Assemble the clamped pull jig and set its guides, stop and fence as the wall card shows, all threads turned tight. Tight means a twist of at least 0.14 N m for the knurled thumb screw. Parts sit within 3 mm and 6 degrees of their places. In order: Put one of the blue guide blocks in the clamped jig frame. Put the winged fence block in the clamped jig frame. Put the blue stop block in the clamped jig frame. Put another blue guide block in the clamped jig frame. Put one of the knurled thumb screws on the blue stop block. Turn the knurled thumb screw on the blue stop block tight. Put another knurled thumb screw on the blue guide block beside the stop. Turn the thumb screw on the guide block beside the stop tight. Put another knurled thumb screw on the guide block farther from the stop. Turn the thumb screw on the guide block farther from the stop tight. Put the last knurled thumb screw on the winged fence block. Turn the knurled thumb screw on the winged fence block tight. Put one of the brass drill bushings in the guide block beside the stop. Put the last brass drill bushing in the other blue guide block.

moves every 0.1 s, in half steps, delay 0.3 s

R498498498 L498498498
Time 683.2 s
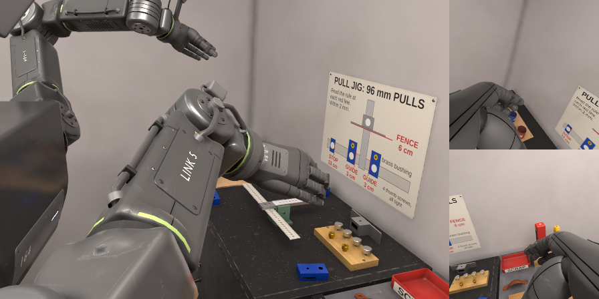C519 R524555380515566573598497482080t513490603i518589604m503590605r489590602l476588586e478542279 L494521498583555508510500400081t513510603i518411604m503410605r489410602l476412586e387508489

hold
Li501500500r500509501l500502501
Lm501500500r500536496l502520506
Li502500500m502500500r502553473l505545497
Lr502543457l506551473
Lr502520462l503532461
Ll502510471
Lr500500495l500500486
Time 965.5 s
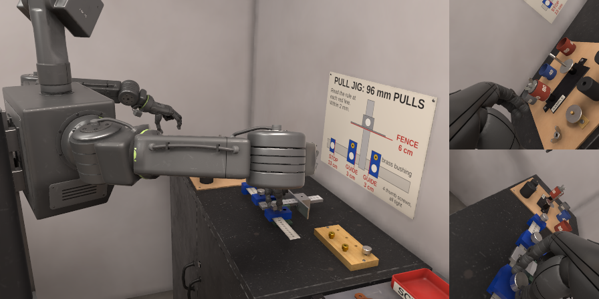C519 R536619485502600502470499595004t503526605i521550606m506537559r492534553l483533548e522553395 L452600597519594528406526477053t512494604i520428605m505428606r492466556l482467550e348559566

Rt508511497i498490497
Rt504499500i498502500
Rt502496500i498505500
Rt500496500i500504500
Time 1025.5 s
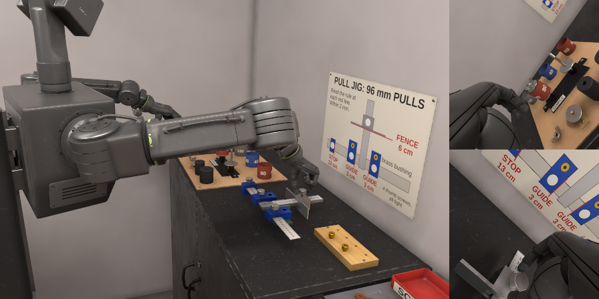C519 R559617505500600499595501530015t509520605i518557606m506538558r492534553l483534547e522548427 L452600598519594528406526477053t512494604i520428605m505428606r492466556l482467550e348558566

Rt508511499i493489497
Rt509506500i494493498
hold
Rt510506499i496494498
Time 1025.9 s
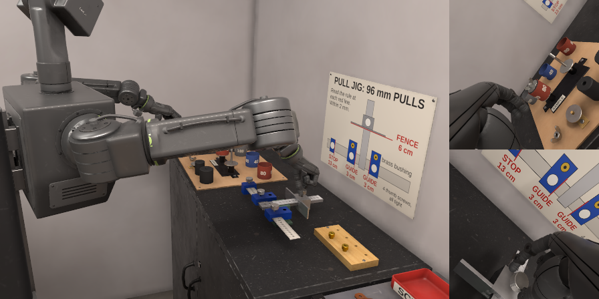C519 R559617505500600498595501530002t500528605i526548605m506538558r492534553l483534547e522548427 L452600598519594528406526477053t512494604i520428605m505428606r492466556l482467550e348558566

Rt510506498i496494497
Rt511507498i495494497
Ri494493496
Rt510509497i494493497
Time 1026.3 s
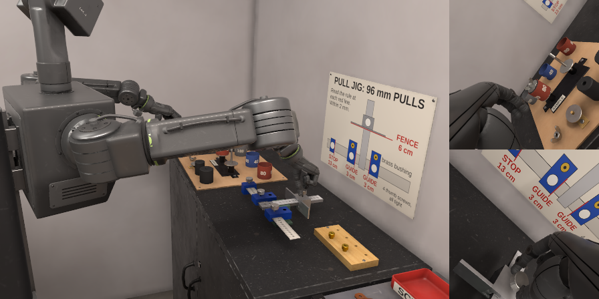C519 R559617505500600499595501530003t502528605i523548606m506538558r492534553l483534547e522548427 L452600598519594528406526477053t512494604i520428605m505428606r492466556l482467550e348558566

Rt510510497
Ri498491497
Rt504500500i497501500
Rt503497500i498504500
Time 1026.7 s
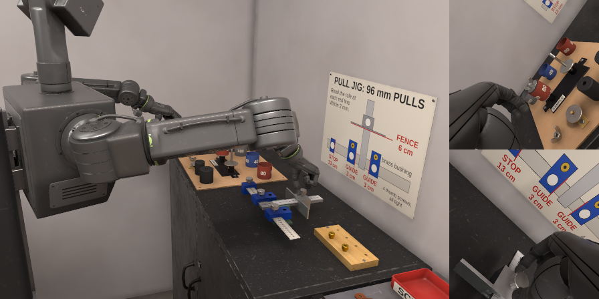C519 R559617505500600499595501530008t508524605i517552605m506538558r492534553l483534547e522548427 L452600598519594528406526477053t512494605i520428605m505428606r492466556l482467550e348558566

Rt502496500i499505500
Rt498497500i503503500
Rt491499500i508500500
Rt486504500i512496500
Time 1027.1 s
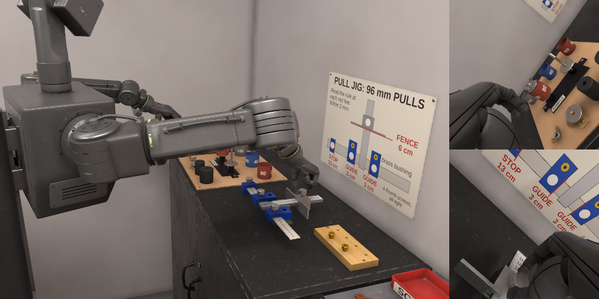C519 R559617505500600499595501530011t513522605i513555606m506538558r492534553l483534547e522548427 L452600598519594528406526477053t512494604i520428605m505428606r492466556l482467550e348558566

Rt487507499i512494500
Rt493508499i506493499
Rt502509499i499491498
Rt507510499i494489497
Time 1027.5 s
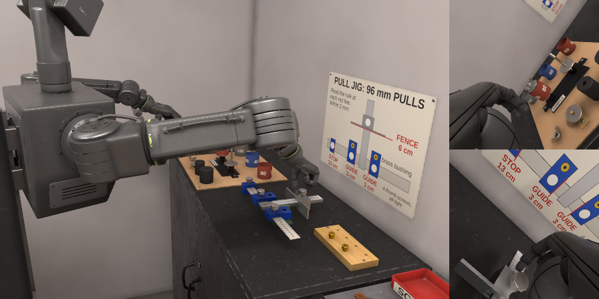C519 R559617505500600499595501530014t506520605i521556606m506538558r492534553l483534547e522548427 L452600598519594528406526477053t512494604i520428605m505428606r492466556l482467550e348558566

Rt509510499i494490498
R500500498t509506500i495494499
Ri495494498
Rt510506499i495494497
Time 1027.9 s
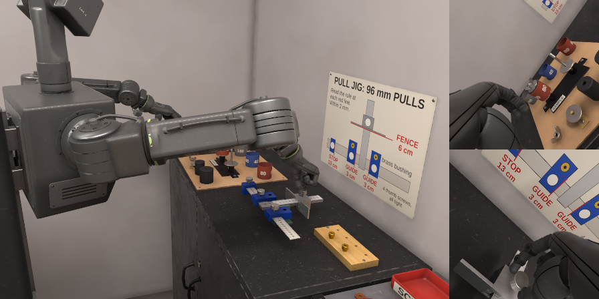C519 R559617505500600498595501530001t501529604i525547604m506538558r492534553l483534547e522548427 L452600598519594528406526477053t512494604i520428605m505428606r492466556l482467550e348558566

Rt510506498i495494497
Rt511507498i495494497
Rt511508497i495493497
Rt511509497i496492497
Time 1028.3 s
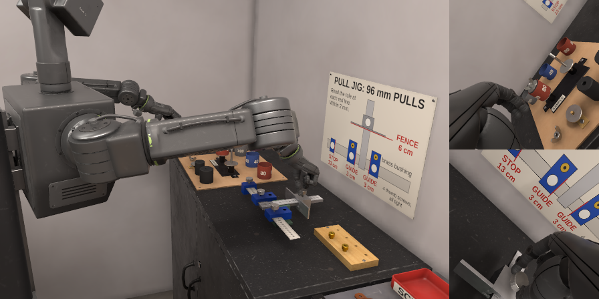C519 R559617505500600499595501530003t503527605i522549606m506538558r492534553l483534547e522548427 L451600598519594528406526477053t512494604i520428605m505428606r492466556l482467550e348558566

Ri497491497
Rt508511497
Rt503498500i497503500
Rt502496500i498505500
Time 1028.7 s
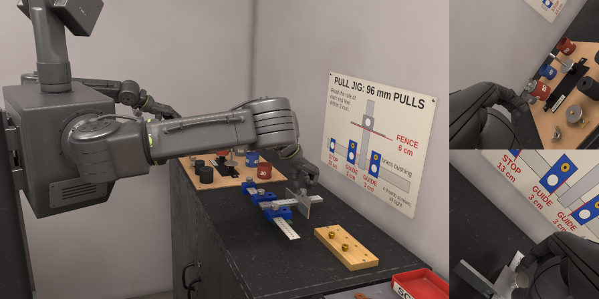C519 R559617505500600499595501530008t509524605i516552606m506538558r492534553l483534547e522548427 L452600598519594528406526477053t512494604i520428605m505428606r492466556l482467550e348558566

Rt499496500i500505500
Rt494498500i506502500
Rt488502500i511498500
Rt487506500i513494500
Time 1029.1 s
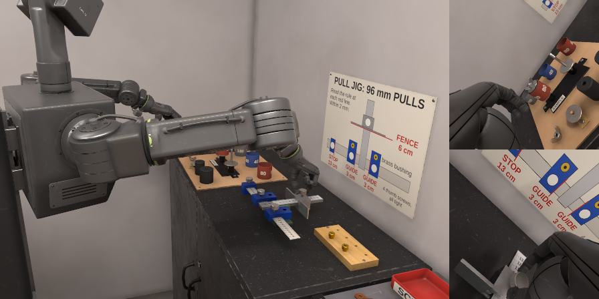C519 R559617505500600499595501530012t514522605i513555606m506538558r492534553l483534547e522548427 L452600598519594528406526477053t512494604i520428605m505428606r492466556l482467550e348558566

Rt491508500i509493500
Rt499508500i502492499
Rt505510499i495490498
Rt509511499i493489497
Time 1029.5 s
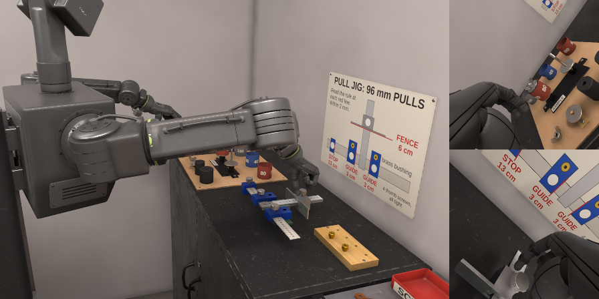C519 R559617505500600498595501530012t503522605i524555606m506538558r492534553l483534547e522548427 L452600598519594528406526477053t512494604i520428605m505428606r492466556l482467550e348558566

Rt509506499i495493498
Ri496494497
Rt509506499i495494497
Rt510506498i495494497
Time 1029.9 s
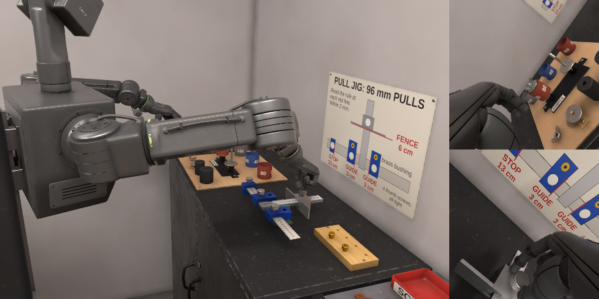C519 R559617505500600498595501530001t501529605i524547605m506538558r492534553l483534547e522548427 L452600598519594528406526477053t512494604i520428605m505428606r492466556l482467550e348558566

Rt510507498i494494497
Rt511508498i495493497
Rt510509497i495492497
Rt510510497i496492497
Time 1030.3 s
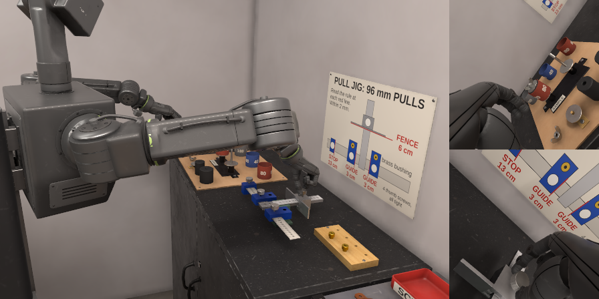C519 R559617505500600499595501530004t503527605i522549605m506538558r492534553l483534547e522548427 L452600598519594528406526477053t512494604i520428605m505428606r492466556l482467550e348558566

hold
Rt504500500i498502500
Rt502497500i499505500
Rt500496500i499505500
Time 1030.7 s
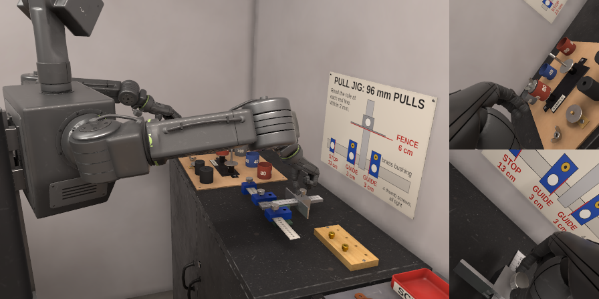C519 R559617505500600499595501530009t510523605i515552605m506538558r492534553l483534547e522548427 L452600598519594528406526477053t512494604i520428605m505428606r492466556l482467550e348558566

Rt496497500i503503500
Rt490500500i509500500
Rt486505500i513495500
Rt488507500i511493500
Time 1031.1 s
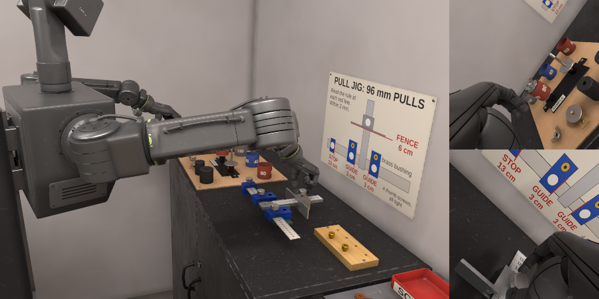C519 R559617505500600499595501530013t514521605i513557605m506538558r492534553l483534547e522548427 L451600598519594528406526477053t512494604i520428605m505428606r492466556l482467550e348558566

Rt496508499i505492499
Rt504510499i498491498
Rt508511498i494490497
Rt509507500
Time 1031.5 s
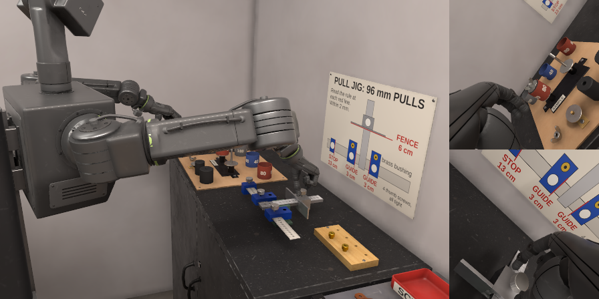C519 R559617505500600498595501530010t500523605i526554606m506538558r492534553l483534547e522548427 L452600598519594528406526477053t512494604i520428605m505428606r492466556l482467550e348558566

Ri495494498
Rt509505499
Rt510506498i495494497
Ri495494497
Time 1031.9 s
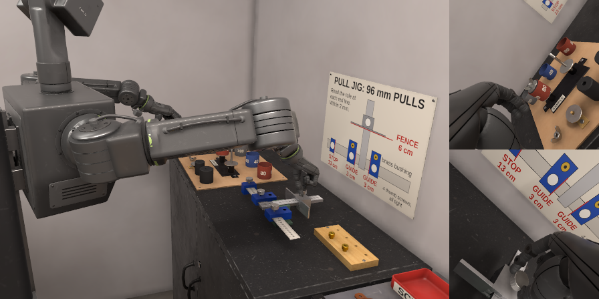C519 R559617505500600499595501530001t501529605i524547605m506538558r492534553l483534547e522548427 L452600598519594528406526477053t512494604i520428605m505428606r492466556l482467550e348558566

Rt510507498i494494497
Rt511509497i495493497
Ri495492497
Rt509511497
